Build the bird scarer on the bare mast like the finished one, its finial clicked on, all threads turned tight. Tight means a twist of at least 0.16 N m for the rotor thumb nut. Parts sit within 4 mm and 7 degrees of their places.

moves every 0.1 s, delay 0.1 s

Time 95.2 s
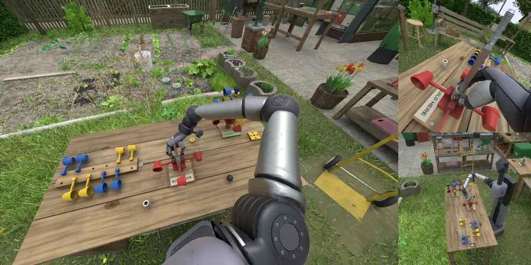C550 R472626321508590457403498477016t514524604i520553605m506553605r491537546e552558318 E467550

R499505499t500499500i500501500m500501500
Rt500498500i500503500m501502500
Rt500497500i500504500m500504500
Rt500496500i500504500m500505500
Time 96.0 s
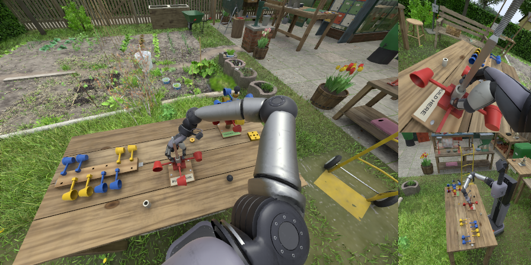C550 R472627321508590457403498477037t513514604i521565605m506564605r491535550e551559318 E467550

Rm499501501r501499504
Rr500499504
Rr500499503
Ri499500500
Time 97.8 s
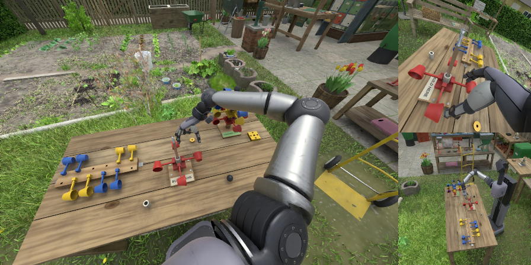C550 R491613334505592461402513516076t512495604i520584605m505583606r492534556e571558306 E467550

R579511503508540490500e557601434
R579513505508540490500
R582514509507538491500
R586514511506537492500
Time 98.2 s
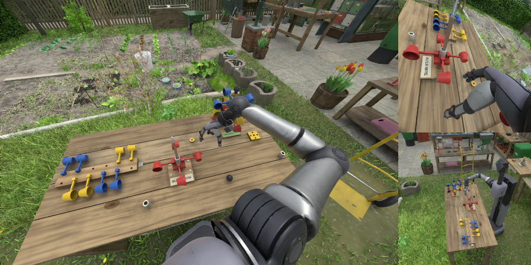C550 R515617335499595468419518555076t512495604i520584605m505583606r492534556e586588286 E467550

R588515513506534494500
R589516515506531495500e504535448
R588516518506528496500e501526458
R586517522505526497500e499519469
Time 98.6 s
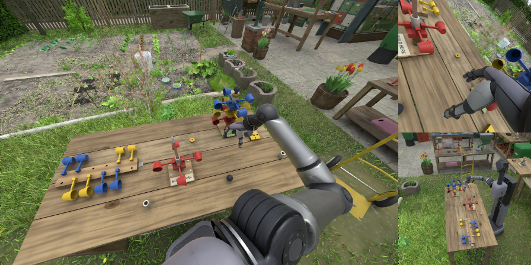C550 R541622341493597476443516581076t512495604i520584605m505583606r492534556e587601270 E467550

R583517527505524499500e498512481
R579517533506522500500e498506493
R574516542507520502500e498500507
R568515551507518502500e498495520
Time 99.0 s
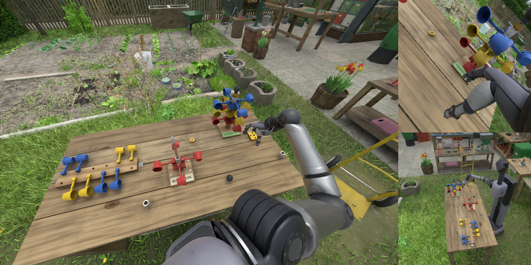C550 R565627350487598484465511593076t512495604i520584605m505583606r492534556e587604266 E467550

R558513558507516503500e497489532
R547513560507514503500e495486539
R533517552506511503500e495485535
R520523539505508502500e498484525
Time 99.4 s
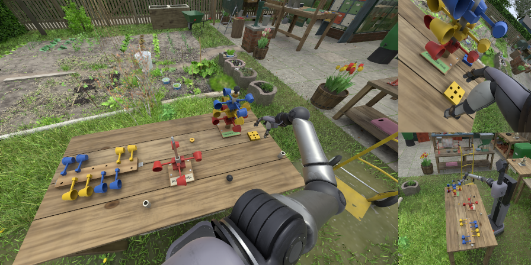C550 R580632368480598493480503598076t512495604i520584605m505583606r492534556e585601276 E467550

R508532522e498492514
R500537510e497501505
R496537503e496507501
R495531500e498505500
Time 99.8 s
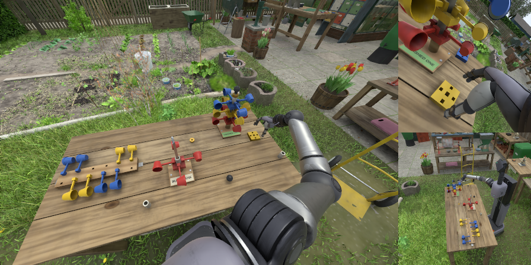C550 R582643374479598496484501599076t512495604i520584605m505583606r492534556e585599280 E467550

R496520499e499502499
Re500500499
hold
hold
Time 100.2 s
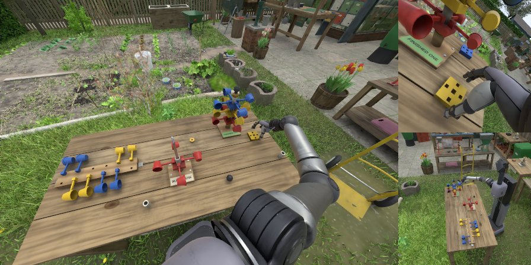C550 R581648373479598496484500599076t512495604i520584605m505583606r492534556e584600279 E467550

hold
R497505501501500500500t500504500i500496500m500497500
R495511501t500505501i500498501m500499500
R493516501t500503500i500498500m500498500
R494517500t500504501i500498500m500498500
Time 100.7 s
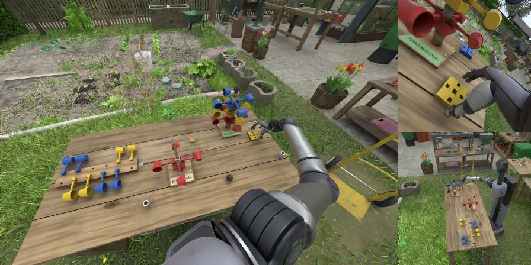C550 R581650374479598497484500599071t513498605i520582606m505582606r492534556e584601280 E467550

R496513499t500509501i500495500m500496500r500500498
R497507499t500501500i500501500m501500500r500501500
Rt500497500i500501500m501500500r500500501
Rt500498499i500498500m500496500r500500501
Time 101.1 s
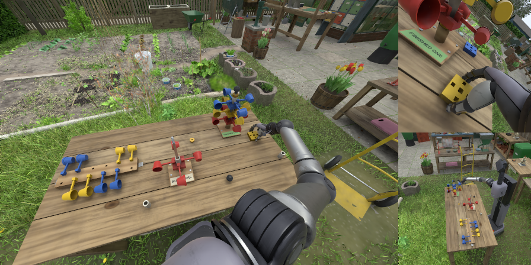C550 R580654374479598497484500599066t513502605i520580606m506580606r492534555e583602280 E467550

Rt500501499i500497499
Rt500502499
Rt500503500i500497500m500495500
Rt500505500i500494500m500495500
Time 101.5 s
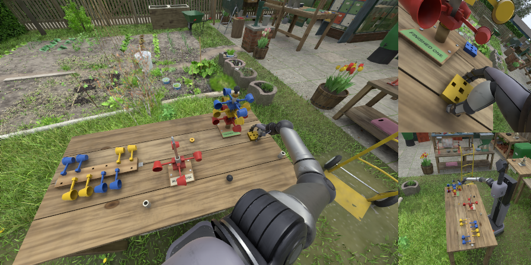C550 R579654374479598497484500599061t513503604i519577605m505576606r492534556e583602280 E467550

Rt500505500m500495500
Rt500499500i500495500m500500499
Rt500503500i500499500m500499499
Rt500509500i500497500m500496499r500500498
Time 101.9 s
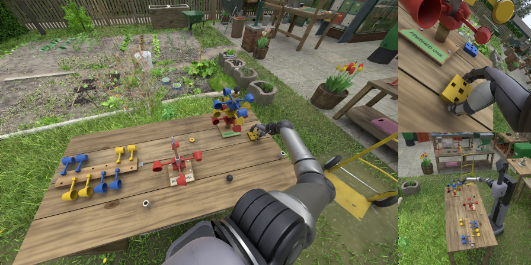C550 R579654374479598497484500599055t513504604i520572605m505572605r492534555e583602280 E467550

Rt501516499i500495500m500493499
R499498500t501516499i500494500m500493499r500500497
R499494500t501516499i500492500m500491499
R499488500r500500498
R499478500r500500498
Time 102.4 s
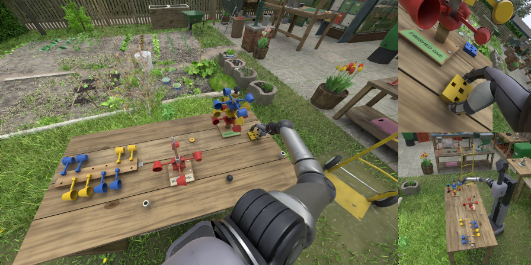C550 R579652374479598497484499599053t513506604i520572605m505572605r492534552e584601279 E467550

R499471499r500500498
R500471499
R499476499r500500498
R499484500
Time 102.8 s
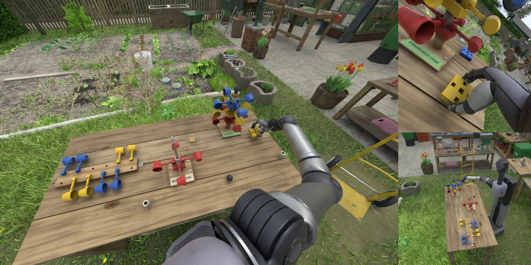C550 R580645374479598497484499599053t513506604i520572605m505572605r492534550e586598279 E467550

hold
Rr500501498
hold
hold
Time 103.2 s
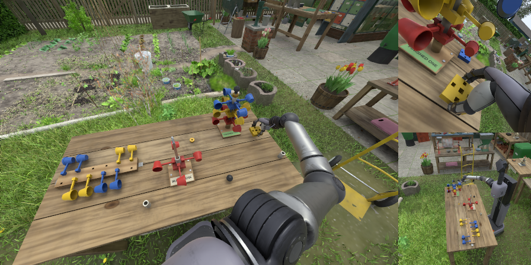C550 R579643374479598497484500599053t513506604i520572605m505572605r492535548e586597279 E467550

R499491498
R497482495500499500500r500501499
R490472484500496499500
R481466471501491499500
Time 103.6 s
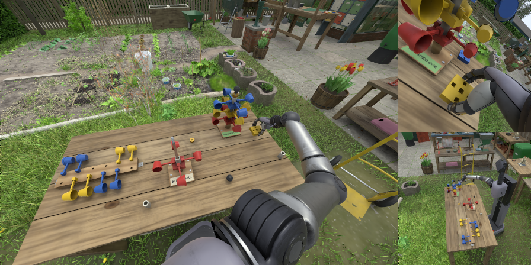C550 R579639373479598497483500598053t513506604i520572605m505572605r492536547e587597277 E467550

R471463456501486498500e507509466
R463461445502482498500e505513460
R456460440502478497500e503512462
R449459441502475497500e502508469
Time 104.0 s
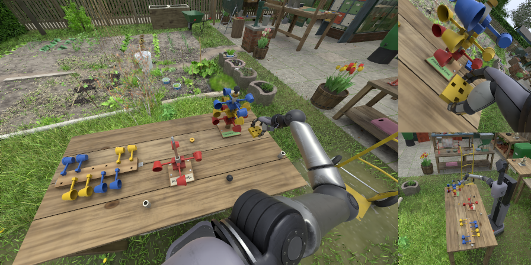C550 R569627358482598496467498594053t513506604i520572605m505572605r492536547e589600266 E467550

R442458447501473498500e502502482
R437457454501471498500e502497496
R431457463501470498500e503490511
R427456471501468498500e502484527
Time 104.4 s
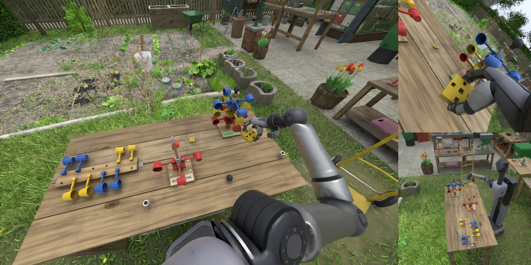C550 R551614343487599493441498581053t513506604i520572605m505572605r492536547e589599263 E467550

R423457480500468499500
R420458488500467499500
R419460495499468499500
R418461500499468499500
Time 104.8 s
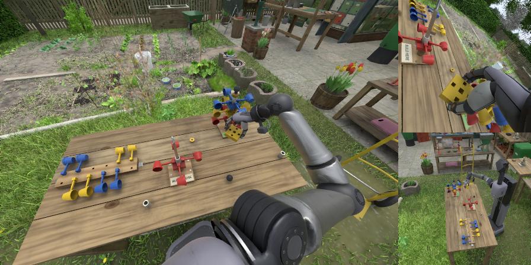C550 R527601339492599490417499556053t513506604i520572605m505572605r492536547e589590277 E467550

R417463504499468500500
R417465506498468500500
R416467506498468500500
R415469505498468500500
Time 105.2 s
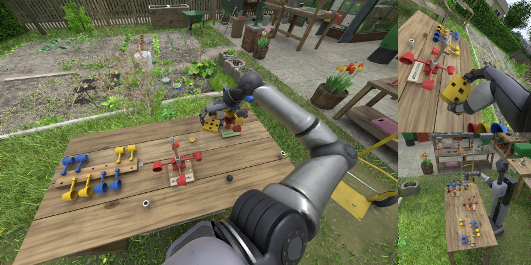C550 R502590340497599486403500524053t513506604i520572605m505572605r492536547e581569297 E467550

R415472500497468500500
R417477494497469501500
R429483486497472501500
R444489480497478501500
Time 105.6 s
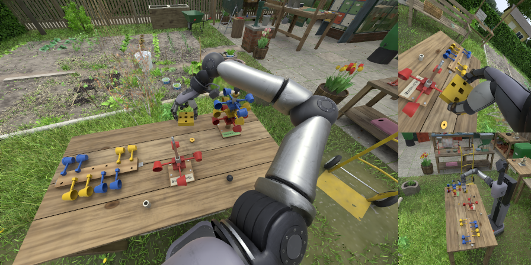C550 R476582338503598482401501487053t513506604i520572605m505572605r492536547e561549311 E467550

R466495476498485501500
R484500475
R495502481
R499501488t502516499i499492500
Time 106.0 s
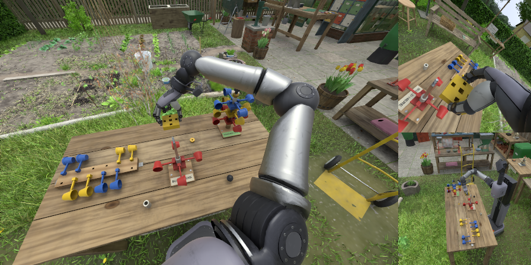C550 R470582332505598481403500478053t513506604i520572605m505572605r492536547e554547313 E467550

hold
hold
hold
hold
